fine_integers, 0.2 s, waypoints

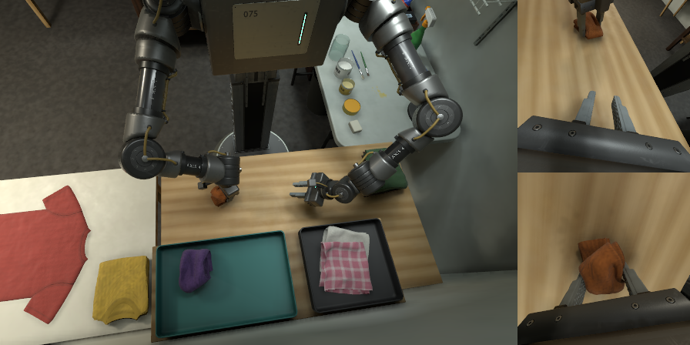R 391 -192 819, 4 -9 -99, -91 -42 1, 57. L 440 67 883, -33 -61 -72, -88 47 0, 30. Base. Camera 734 -165 1831, -37 11 -92, 16 99 5
39115,-19169,81944,25951,-16575,1271,5737,44023,6682,88285,12556,-20865,5026,3042,0,0,0

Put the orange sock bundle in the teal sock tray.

39495,-19824,82394,25987,-16615,1299,5437,44044,6694,88243,12605,-20861,5055,3042,18,0,-5
